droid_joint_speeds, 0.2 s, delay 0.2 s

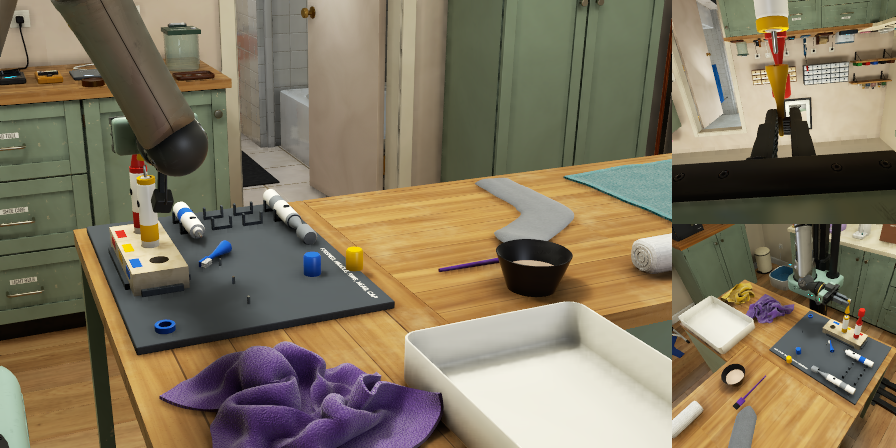R joints -35 20 3 127 119 65 28, 350 464 236, -1 99 -10, -100 -1 0, 12. Torso joints 507. Base. Camera 142 -773 524, 36 87 -34, 92 -38 0

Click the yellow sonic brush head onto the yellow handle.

[0.00, 0.01, 0.00, -0.01, 0.00, 0.00, 0.00, 1.00, 0.000, 0.000, 0.000, 0.00]
